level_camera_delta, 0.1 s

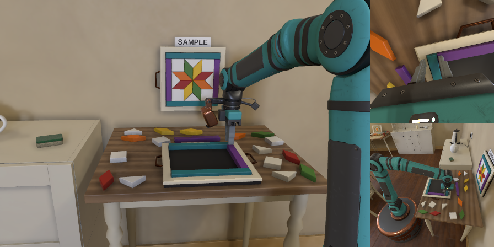R 170 377 961, 0 100 0, 10 0 -99, 32. Base. Camera 424, 0 31 95, 100 -1 0

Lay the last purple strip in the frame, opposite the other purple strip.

R499495500500500500507 B500500500
